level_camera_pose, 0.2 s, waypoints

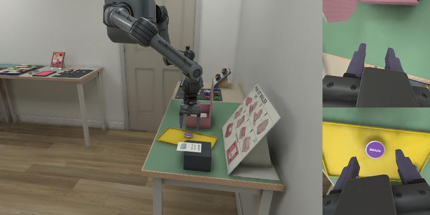R 139 537 1089, 0 100 0, 99 0 -17, 72. L 242 454 1503, 30 94 -18, -89 35 29, 40. Base. Camera 605, 0 37 93, 100 1 0
R535634522500600500599500483072 L561614626530594482411535529040 B500500500

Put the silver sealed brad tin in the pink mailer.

R535642522500600500598500482072 L560614626530594482411535530040
